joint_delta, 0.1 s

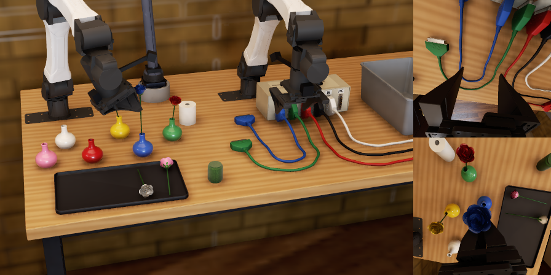R joints 15 16 89 76 67 88, 357 -106 940, -12 37 -92, 95 30 0, 2. L joints 1 29 73 83 90 2, 398 296 907, -6 0 -100, -2 100 0, 75. Camera 1828 -329 1647, -85 23 -47, 26 96 0

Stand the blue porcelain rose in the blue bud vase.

R502500511487500502498
